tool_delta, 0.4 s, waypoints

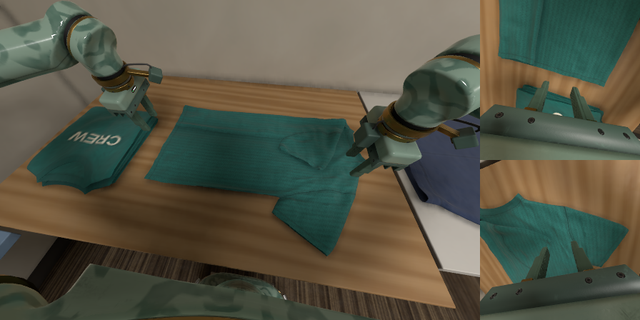R 269 314 219, 2 99 11, -15 11 -98, 43. L -260 312 365, 2 99 16, -14 16 -98, 43. Base. Head 9 54. Camera 446, 0 81 58, 100 0 0

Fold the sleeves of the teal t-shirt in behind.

R466627529476500499500 L500608526481500500500 B498500500
